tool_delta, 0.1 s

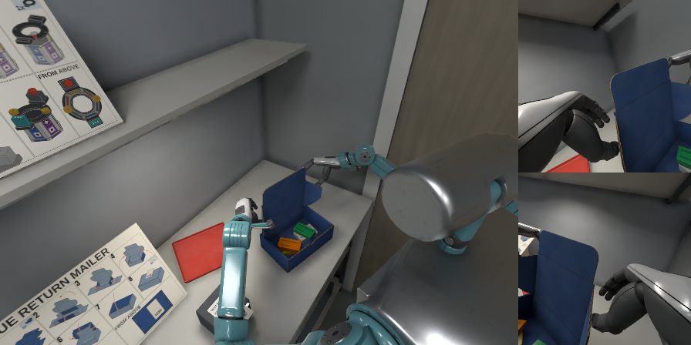R 147 689 818, -54 81 -22, -75 -34 57, 35, tips 14 22 124, 21 72 125, 4 74 125. L -53 689 659, 34 81 47, 37 35 -86, 38, tips 15 -21 124, 21 -73 125, 4 -75 125. Base. Camera 881, -4 61 79, 100 6 0

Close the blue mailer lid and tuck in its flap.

R521492510500500500507t500496500i500504500m500502500 L521507510500500500504t500503500i500498500m500499500 B500500500
